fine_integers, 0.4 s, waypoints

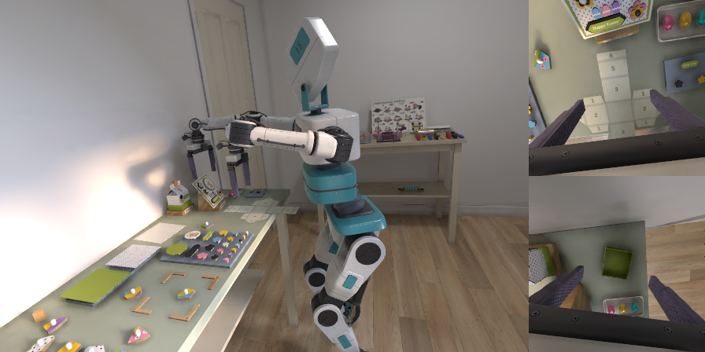R 629 -315 976, 0 0 -100, -56 -83 0, 128. L 413 -56 953, 0 0 -100, -33 -94 0, 128. Base. Camera 267 1195 1377, 3 -96 -29, -99 1 -12
62913,-31465,97556,30008,-9224,-52,12800,41299,-5558,95342,-30957,5233,33,12800,0,0,0

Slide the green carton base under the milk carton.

62867,-31449,92413,30031,-9357,96,9000,41302,-5556,95306,-30959,5231,36,12800,-3,1,0
